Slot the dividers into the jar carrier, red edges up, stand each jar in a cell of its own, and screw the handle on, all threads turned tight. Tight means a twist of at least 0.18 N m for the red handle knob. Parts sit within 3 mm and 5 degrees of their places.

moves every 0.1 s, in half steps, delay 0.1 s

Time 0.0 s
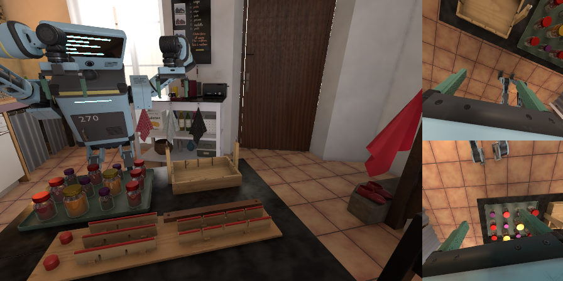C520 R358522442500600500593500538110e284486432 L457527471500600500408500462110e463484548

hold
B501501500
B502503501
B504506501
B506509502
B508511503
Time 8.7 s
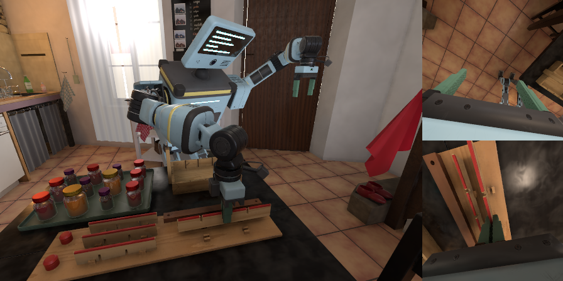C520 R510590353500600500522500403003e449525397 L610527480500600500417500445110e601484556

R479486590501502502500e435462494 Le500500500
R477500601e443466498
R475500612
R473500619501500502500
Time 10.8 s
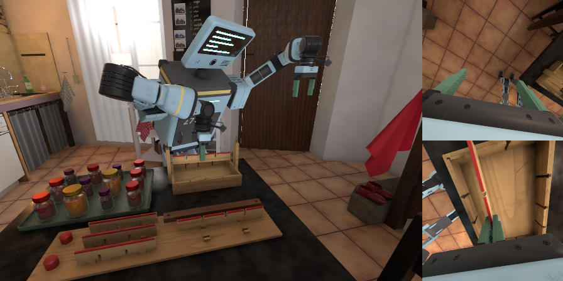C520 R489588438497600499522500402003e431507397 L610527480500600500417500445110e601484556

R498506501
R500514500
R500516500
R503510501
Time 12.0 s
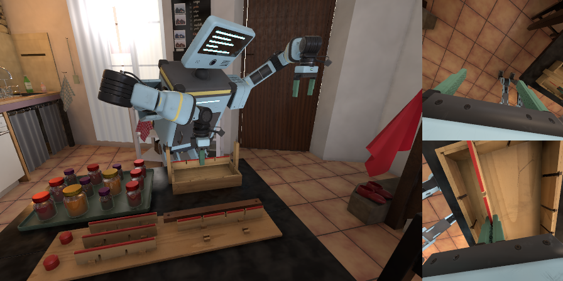C520 R489594438500600500522500402003e431512396 L610527480500600500417500445110e601484556

R500528500
R500522500e506506498
R499514498
R500506500
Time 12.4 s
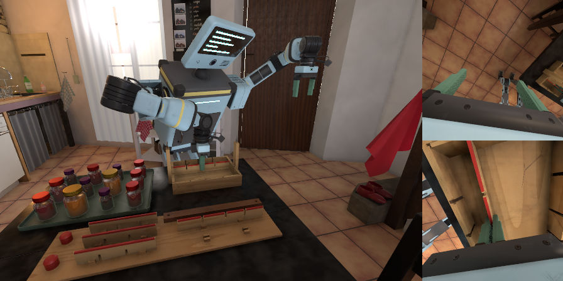C520 R489600438500600500522500402003e433515395 L610527480500600500417500445110e601484556

hold
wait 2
R500500500
hold
hold
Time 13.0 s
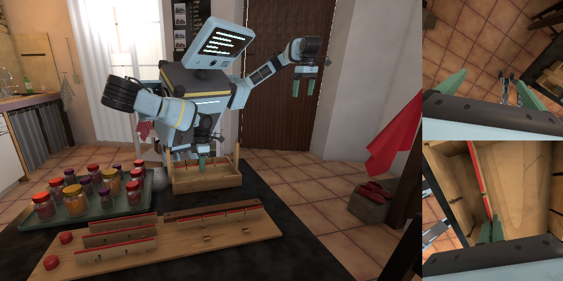C520 R489600438500600500522500402003e433515395 L610527480500600500417500445110e601485556

hold
R500500500500500500511
hold
hold
hold
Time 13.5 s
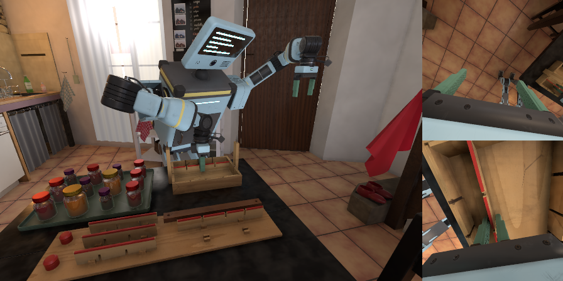C520 R489600438500600500522500402014e433515395 L610527480500600500417500445110e601485556

hold
R500484500
R500464500
R504450488500512500500
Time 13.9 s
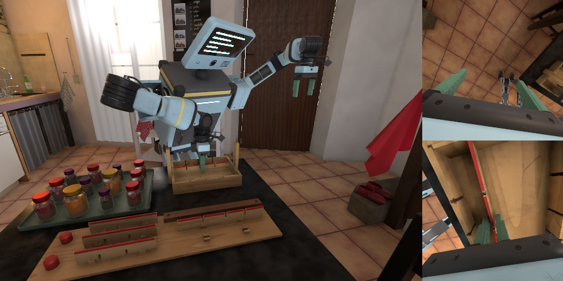C520 R489598438500600500522500402014e432514396 L610527480500600500417500445110e601485556

R507444471500530500512
R512460450500556500500e472478505
R514486432500580500500e478490503
R516500421500592500500e484500501
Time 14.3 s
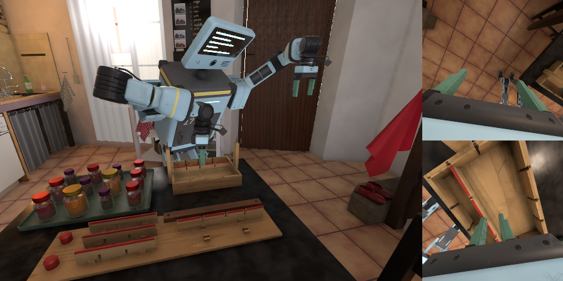C520 R491589430500600500491500400026e427509397 L610526480500600500417500445110e601485556

R516504418498594501500e487502499
R517502420498592501500e494502499
R517502420497594499500e499504498
R517502420497594499500e502502499
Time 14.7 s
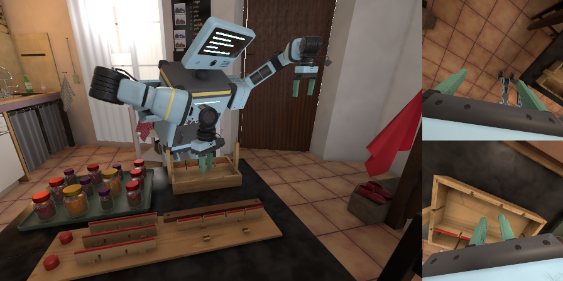C520 R495589412500600501428500431026e424509397 L610526480500600500417500445110e601485556

R517502420499594498500e512504499
R518502417497594499500e513506498
R516502421498592501500e519502499
R517502420498592501500
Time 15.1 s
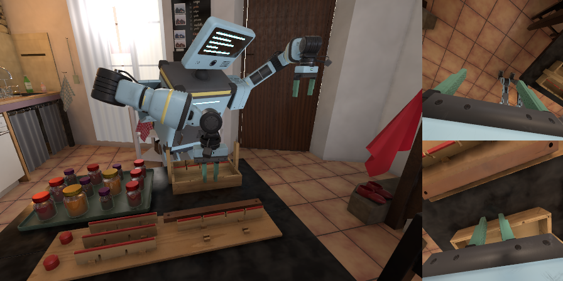C520 R499590395500600500400500496026e426510396 L610527480500600500417500445110e601485556

R517500420497592499500
R517502420497594499500
R517502420497594499500
R517500420499592498500
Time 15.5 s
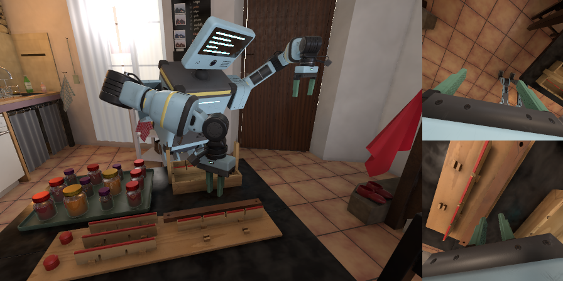C520 R504590377499600500422499562026e432512396 L610527480500600500417500445110e601485556

R516500425499588498500e543510502
R512500440497570499500
R509500457497548499500
R504502478497526499500
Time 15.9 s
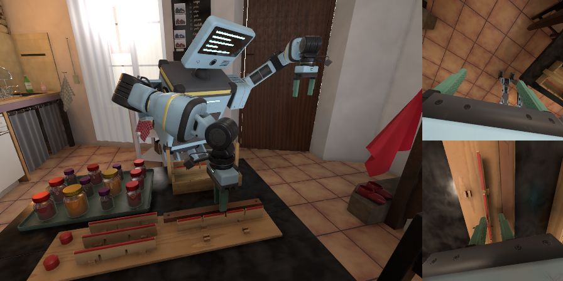C520 R507590362500600501470499595026e441514396 L610527480500600500417500445110e601484556

hold
R502500499500502500500
hold
R500500500
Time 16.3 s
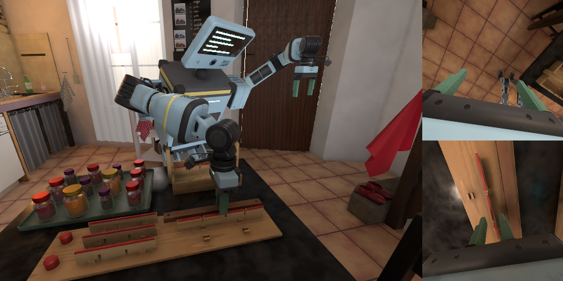C520 R508590360500600500478500597026e443515397 L610527480500600500417500445110e601484556

R500502500
R503516501
R506534501
R506544501500502500500
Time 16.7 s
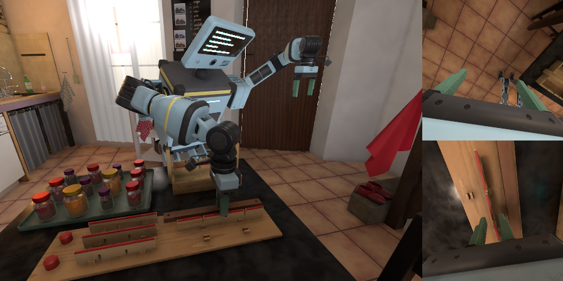C520 R508593361500600500478500597026e443516397 L610526480500600500417500445110e601484556

R503544501500502500474
R500530500
hold
hold
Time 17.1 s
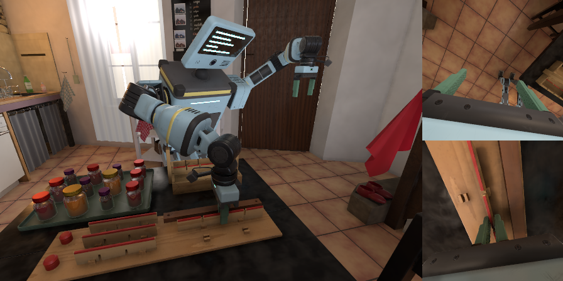C520 R508600361500600500479499598004e445521396 L610527480500600500417500445110e601484556

R500498500
R500480500
R499460503500498500500
R496452512500480500500
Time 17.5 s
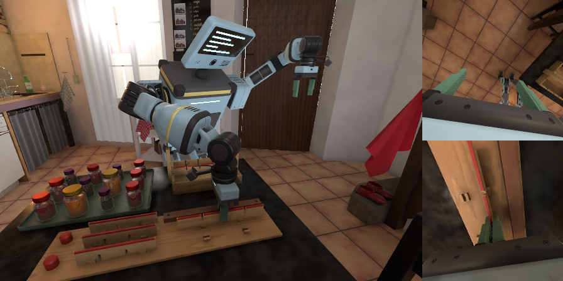C520 R508597361500600500478500598003e445520396 L610527480500600500417500445110e601484556

R494456526500454500500
R491470540500430500500
R489484547503414501500
R485492552503406501500e466486500
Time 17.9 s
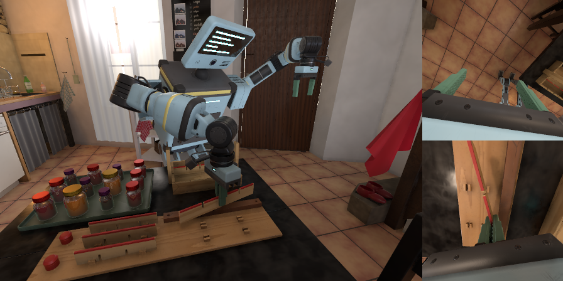C520 R507589367500600500442500581003e439514396 L610527480500600500417500445110e601484556

R486494554503404501500e467486501
R487494555503404501500
R487492555503404501500
R487494555503404501500
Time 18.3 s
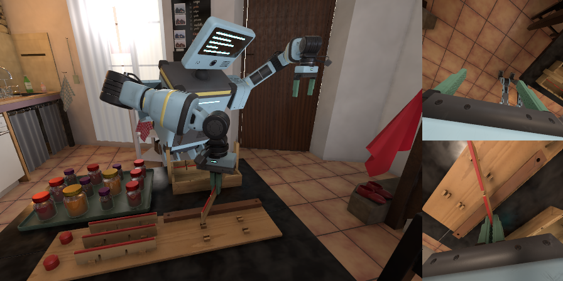C520 R503588379500600501402500521003e432512396 L610526480500600500417500445110e601485556

R486494554503404501500
R486494554503404501500e481496501
R487494555504404502500e487492502
R486492554504404502500e488498501
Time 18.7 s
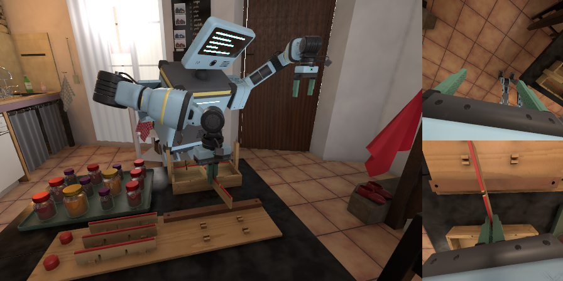C520 R500586391499600501413500450003e427512396 L610527480500600500417500445110e601485556

R488492552503406501500e488498501
R486494554503406501500e488498501
R488492552501404502500e493500500
R489494547501406502500e498498501
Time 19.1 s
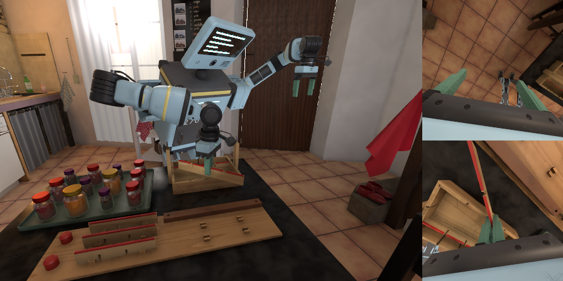C520 R497585403497600501468500405003e424511396 L610526480500600500417500445110e601485556

R489494544501410502500
R486494564501438502500
R481496589
R484510575
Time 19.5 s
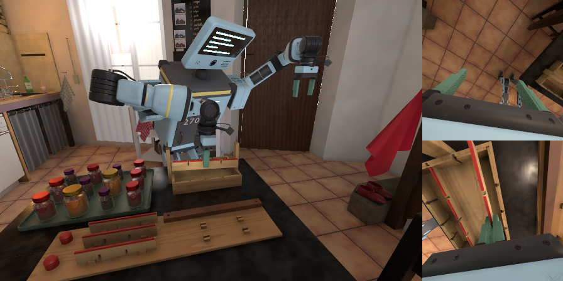C520 R494583416497600499522499403003e423510396 L610527480500600501417500445110e601485556

R491530540e510506498
R496528515503500501500
R498512504
R500502500
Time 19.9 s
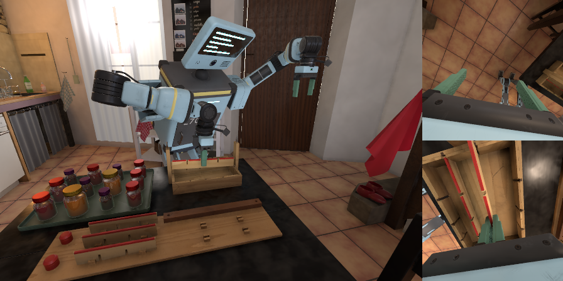C520 R492588424496600500523500403003e425511396 L610527480500600501417500445110e601485556

hold
hold
R502498499
R503498501499500498500
R503502501
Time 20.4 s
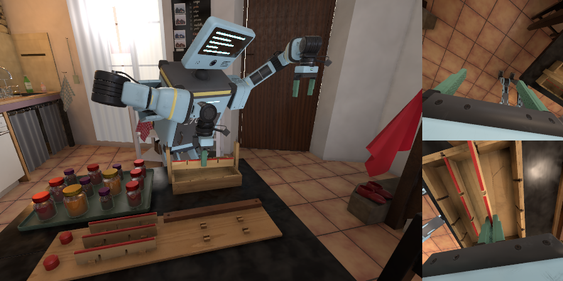C520 R492588424496600500522501403003e425511396 L610527480500600500417500445110e601485556

R503506501
R500510500
R500514500
R502512499
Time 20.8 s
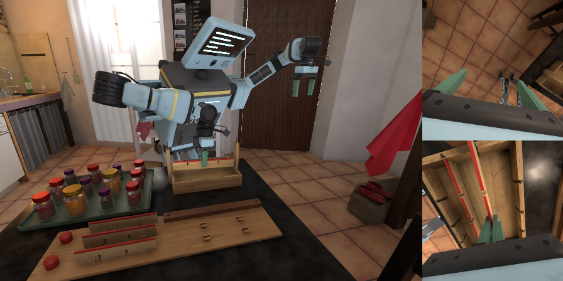C520 R492589424497600499523500403003e426512396 L610527480500600500417500445110e601485556

R503506501
R503506501501500497500
R501508502501500494500
R497510499501502494500
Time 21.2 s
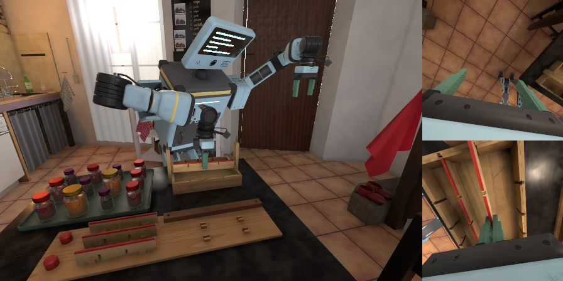C520 R493591424498600499523500403003e426513396 L610527480500600500417500445110e601485556

R497512499
R499520498
R500528500
R500530500
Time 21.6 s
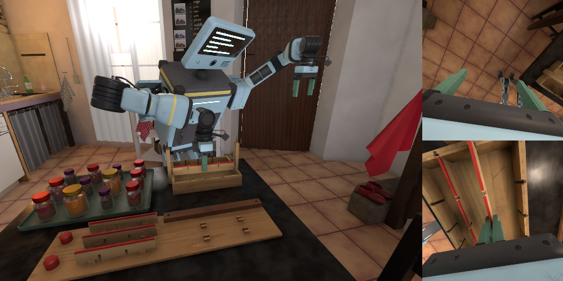C520 R492594424500600500522500402003e425515395 L610527480500600500417500445110e601485556

R500528500
R500522500
R500516500e504502499
R500510500
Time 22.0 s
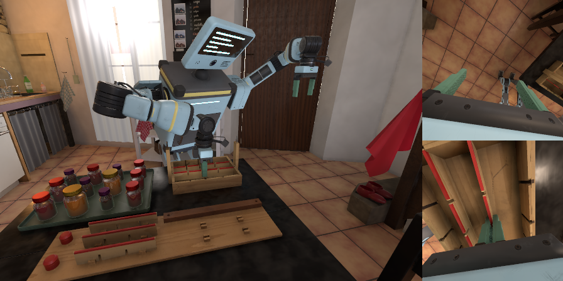C520 R492600424500600500522500402003e426519394 L610527480500600500417500445110e601485556

hold
hold
R500500500500500500500
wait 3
R500500500500500500511
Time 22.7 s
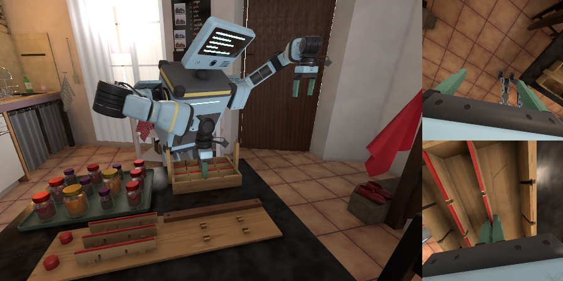C520 R492600424501600500522500402003e426518395 L610527480500600500417500445110e601485556

hold
hold
hold
hold
R500486500
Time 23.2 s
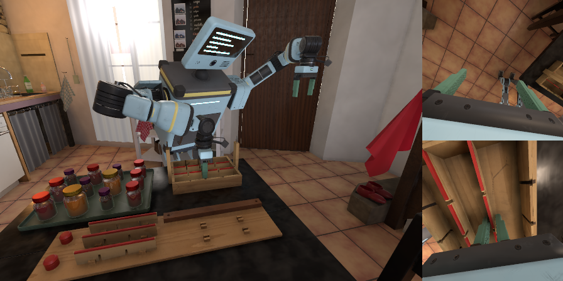C520 R492600424501600500522500402014e426518395 L610527480500600500417500445110e601485556

R499462498499500503500
R489438481
R474426455500500500512
R458444425e421482513
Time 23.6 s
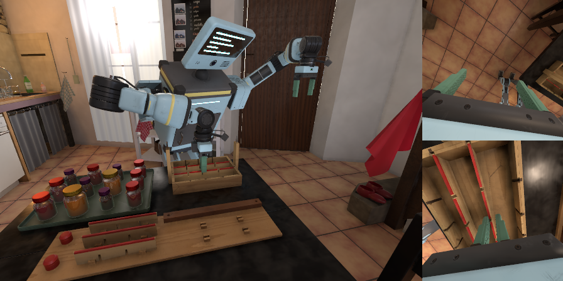C520 R491591421500600499522499402014e423515395 L610527480500600500417500445110e601485556

R443480401e417504514
R435502389501500502500e420518514
R433508386e431516516
R436508386
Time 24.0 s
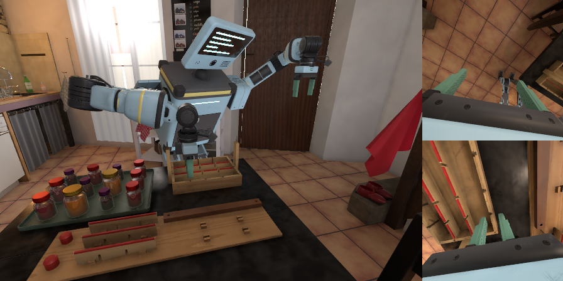C520 R479586399500600500522500402026e405514398 L610527480500600500417500445110e601485556

R435508385
R434508387
R436506386
R436506386498498501500e496506501
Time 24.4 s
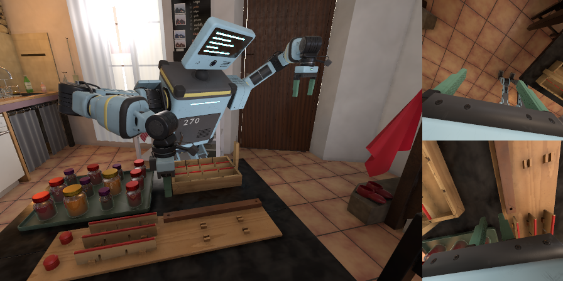C520 R465588374500600500522500402026e395519401 L610526480500600500417500445110e601485556

R436506386
R437506385
R438508390
R448506404
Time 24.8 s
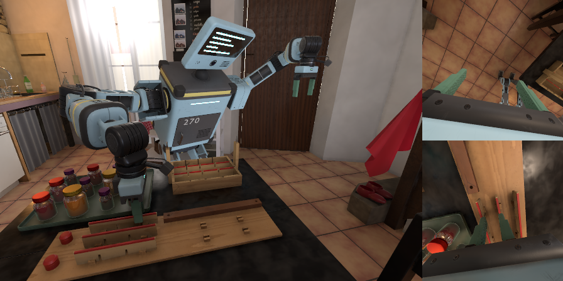C520 R451589349500600500522500403026e395521401 L610527480500600500417500445110e601485556

R464504430
R480502460
R494500485
hold
